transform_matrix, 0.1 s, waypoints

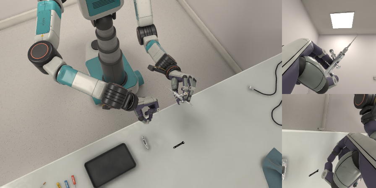R 705 -72 1000, 69 16 -71, -50 81 -31, 0, tips 18 39 104, 20 53 103, 7 33 70, -8 29 65, -17 31 57. L 710 50 1081, 89 -44 -12, -34 -46 -82, 21, tips 15 -29 122, 24 -65 122, 6 -66 123, -8 -29 64, -17 -31 56. Camera 1019 -266 1928, -42 20 -89, 45 89 -1
right matrix: -0.522 -0.504 0.688 0.705 -0.570 0.806 0.158 -0.072 -0.634 -0.310 -0.708 1.000; gripper: 0.000; thumb: 0.018 0.039 0.104; index: 0.020 0.053 0.103; middle: 0.007 0.033 0.070; ring: -0.008 0.029 0.065; little: -0.017 0.031 0.057
left matrix: -0.309 -0.341 0.888 0.710 -0.769 -0.460 -0.444 0.050 0.560 -0.820 -0.120 1.081; gripper: 0.021; thumb: 0.015 -0.029 0.122; index: 0.024 -0.065 0.122; middle: 0.006 -0.066 0.123; ring: -0.008 -0.029 0.064; little: -0.017 -0.031 0.056

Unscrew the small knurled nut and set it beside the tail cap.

right matrix: -0.802 -0.171 0.573 0.726 -0.167 0.984 0.060 -0.068 -0.574 -0.047 -0.817 0.953; thumb: 0.019 0.051 0.095; index: 0.022 0.045 0.097; middle: 0.007 0.033 0.069; ring: -0.009 0.029 0.064; little: -0.016 0.031 0.058
left matrix: -0.305 -0.347 0.887 0.710 -0.768 -0.461 -0.444 0.051 0.563 -0.817 -0.126 1.081; gripper: 0.007; thumb: 0.018 -0.053 0.113; index: 0.022 -0.054 0.120; middle: 0.006 -0.055 0.119; ring: -0.008 -0.029 0.063; little: -0.016 -0.031 0.057
